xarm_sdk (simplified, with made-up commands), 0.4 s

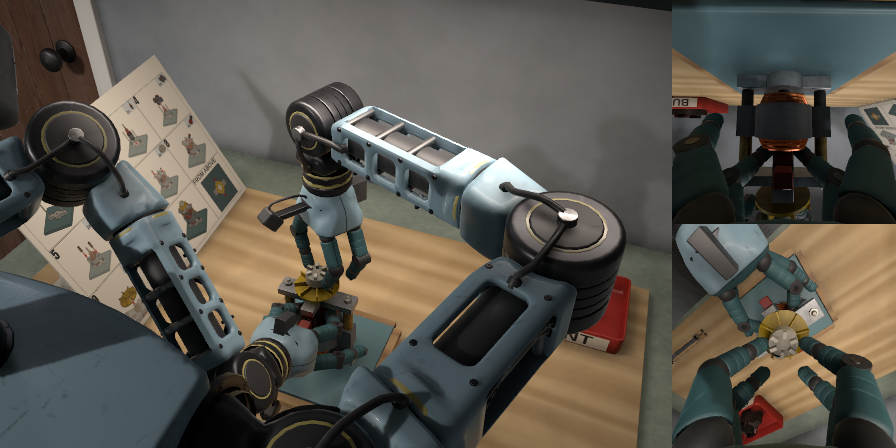R 471 -94 189, 0 0 -100, 62 79 0, 30, tips 18 -23 131, 19 24 131, -19 24 131, -19 -24 131. L 441 -80 100, 89 -5 -45, 6 100 0, 112, tips 18 71 129, 19 -70 129, -19 -18 131, -19 16 131. Base. Camera -116 -324 780, 72 27 -64, 34 -94 -1
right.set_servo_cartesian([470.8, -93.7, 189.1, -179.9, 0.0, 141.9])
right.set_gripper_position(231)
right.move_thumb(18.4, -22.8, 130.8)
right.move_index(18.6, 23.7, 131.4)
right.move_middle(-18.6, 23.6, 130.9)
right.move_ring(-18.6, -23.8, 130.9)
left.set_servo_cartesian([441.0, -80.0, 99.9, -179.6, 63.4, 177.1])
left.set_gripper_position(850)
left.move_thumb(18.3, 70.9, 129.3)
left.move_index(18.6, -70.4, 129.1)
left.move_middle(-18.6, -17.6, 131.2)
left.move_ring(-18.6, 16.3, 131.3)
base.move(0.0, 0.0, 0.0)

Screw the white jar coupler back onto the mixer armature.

right.set_servo_cartesian([471.4, -94.5, 188.4, -180.0, -0.1, 141.1])
right.set_gripper_position(220)
right.move_thumb(18.4, -24.1, 130.8)
right.move_index(18.6, 20.7, 131.1)
right.move_middle(-18.6, 18.1, 130.8)
right.move_ring(-18.6, -18.3, 130.8)
left.set_servo_cartesian([441.1, -79.8, 94.8, -179.9, 62.7, 176.8])
left.move_thumb(18.4, 71.1, 128.9)
left.move_index(18.6, -70.7, 129.0)
left.move_middle(-18.6, -0.1, 124.6)
left.move_ring(-18.6, -1.1, 124.5)
base.move(-0.2, -0.2, 0.0)
